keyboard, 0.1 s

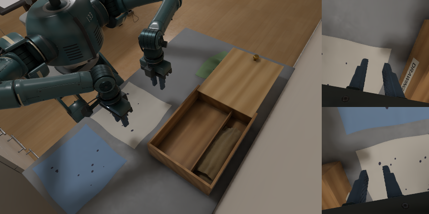R -177 625 406, 4 100 -2, -79 5 61, 29. L -48 625 572, 4 100 -3, 79 -5 -60, 28. Base. Camera 739, -5 80 59, 100 6 0

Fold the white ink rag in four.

R> a10 f9 w7 j1 L> a11 f9 w6
